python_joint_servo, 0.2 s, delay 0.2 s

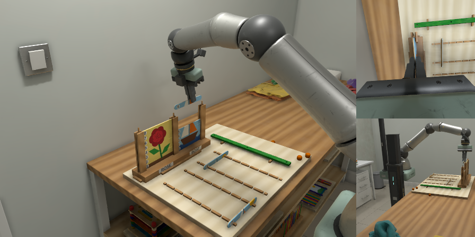R joints 78 46 -33 63 8 72 -105, -80 -642 232, -27 -1 -96, -2 100 0, 3. Torso joints 487. Base. Camera 667 26 593, -65 -64 -40, -70 72 -2
arm.servo_j([1.369, 0.811, -0.576, 1.100, 0.143, 1.254, -1.839])
arm.gripper.move(0.003)
torso.move(0.487)
base.move(0.000, 0.000, 0.000)

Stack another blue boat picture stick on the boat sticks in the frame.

arm.servo_j([1.367, 0.828, -0.569, 1.133, 0.146, 1.207, -1.832])
arm.gripper.move(0.000)
